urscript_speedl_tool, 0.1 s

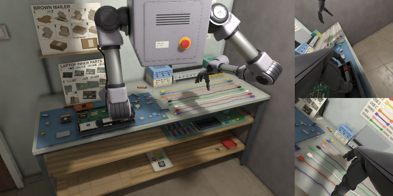R 373 642 1237, 0 100 0, -43 0 90, 96, tips 15 -12 123, 26 105 124, 5 106 125, -16 106 122, -40 102 103. L -123 769 1032, 3 100 -2, -88 1 -47, 34, tips 15 -12 125, 23 -78 125, 5 -44 64, -12 -42 57, -28 -40 52. Base. Camera 814, 0 52 86, 100 0 0

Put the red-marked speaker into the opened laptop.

speedl(in_tool([0.000, 0.000, 0.000, 0.00, 0.00, 0.00]), a=5) # right
rq_move(0) # right
set_thumb([0.000, 0.000, 0.000]) # right
set_index([0.000, 0.000, 0.000]) # right
set_middle([0.000, 0.000, 0.000]) # right
set_ring([0.000, 0.000, 0.000]) # right
set_little([0.000, 0.000, 0.000]) # right
speedl(in_tool([-0.002, 0.001, 0.020, 0.00, 0.00, 0.00]), a=5) # left
rq_move(203) # left
set_thumb([0.000, 0.000, 0.000]) # left
set_index([0.000, 0.000, 0.000]) # left
set_middle([0.000, 0.000, 0.000]) # left
set_ring([0.000, 0.000, 0.000]) # left
set_little([0.000, 0.000, 0.000]) # left
set_base([0.000, 0.000, 0.00])
